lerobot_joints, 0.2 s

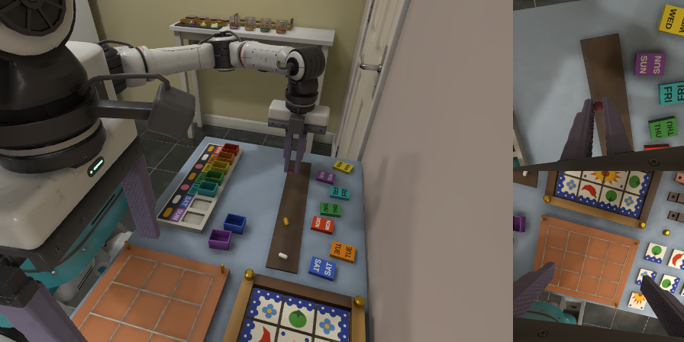R joints 123 52 -83 118 -55 108 -107, 318 -209 224, 0 0 -100, 0 -100 0, 128. L joints 88 46 -78 94 -91 100 -48, 493 243 53, 0 0 -100, 99 -10 0, 14. Torso joints 240. Base. Camera 474 -357 504, -9 78 -62, 99 14 3
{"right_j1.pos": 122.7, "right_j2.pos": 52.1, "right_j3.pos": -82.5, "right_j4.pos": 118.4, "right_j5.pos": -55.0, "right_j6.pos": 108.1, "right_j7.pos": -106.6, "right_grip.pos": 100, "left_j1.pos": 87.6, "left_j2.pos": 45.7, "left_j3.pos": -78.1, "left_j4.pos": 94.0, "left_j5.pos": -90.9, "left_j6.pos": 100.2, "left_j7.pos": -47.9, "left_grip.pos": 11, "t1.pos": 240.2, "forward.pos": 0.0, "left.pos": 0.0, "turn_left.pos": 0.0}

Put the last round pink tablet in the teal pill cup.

{"right_j1.pos": 122.7, "right_j2.pos": 52.2, "right_j3.pos": -82.5, "right_j4.pos": 118.5, "right_j5.pos": -55.0, "right_j6.pos": 108.1, "right_j7.pos": -106.6, "right_grip.pos": 100, "left_j1.pos": 88.4, "left_j2.pos": 48.2, "left_j3.pos": -78.3, "left_j4.pos": 102.6, "left_j5.pos": -87.5, "left_j6.pos": 100.2, "left_j7.pos": -41.3, "left_grip.pos": 5, "t1.pos": 240.6, "forward.pos": -0.2, "left.pos": 0.0, "turn_left.pos": 0.0}
